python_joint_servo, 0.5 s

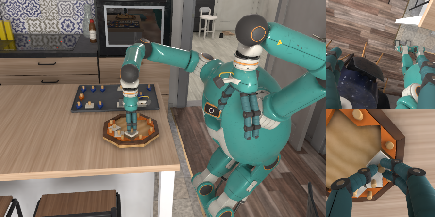R joints 127 43 -84 86 108 -84 -8, 517 -1 65, 0 6 -100, 21 98 5, 5, tips 0 -13 145, 12 7 146, -12 10 146. L joints 46 141 -2 88 140 -109 100, 336 425 321, 0 0 -100, 0 -100 0, 126, tips 0 75 145, 12 -74 147, -12 -74 147. Torso joints 396. Base. Camera 752 968 702, -31 -82 -48, -94 34 3
right.servo_j([2.225, 0.742, -1.475, 1.501, 1.886, -1.470, -0.133])
right.gripper.move(0.005)
right.move_thumb(0.000, -0.013, 0.145)
right.move_index(0.012, 0.007, 0.146)
right.move_middle(-0.012, 0.010, 0.146)
left.servo_j([0.810, 2.462, -0.039, 1.542, 2.435, -1.910, 1.749])
left.gripper.move(0.126)
left.move_thumb(0.000, 0.075, 0.145)
left.move_index(0.012, -0.074, 0.147)
left.move_middle(-0.012, -0.074, 0.147)
torso.move(0.396)
base.move(0.000, 0.000, 0.000)

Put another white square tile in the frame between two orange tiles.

right.servo_j([2.198, 0.724, -1.483, 1.498, 1.860, -1.446, -0.130])
right.gripper.move(0.002)
right.move_thumb(0.000, -0.012, 0.144)
right.move_index(0.012, 0.008, 0.146)
right.move_middle(-0.012, 0.008, 0.146)
